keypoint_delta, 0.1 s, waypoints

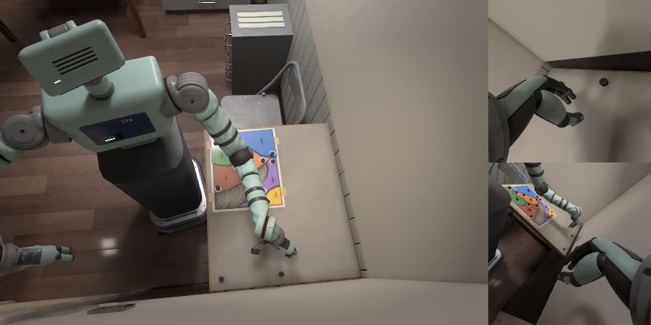R -437 778 40, 1 100 0, 100 -1 4, 15, tips 13 25 105, 18 53 105, 3 54 105. L 189 1078 72, -1 100 -6, -92 2 40, 28, tips 13 -19 104, 20 -60 106, 5 -59 105. Base. Camera 1137, 4 93 36, 100 -4 0

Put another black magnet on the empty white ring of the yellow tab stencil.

R501500500503500500494501500t500501500i500499499m500500500 L502510437503500493495500499t500498500i500502500m500502500 B500500500
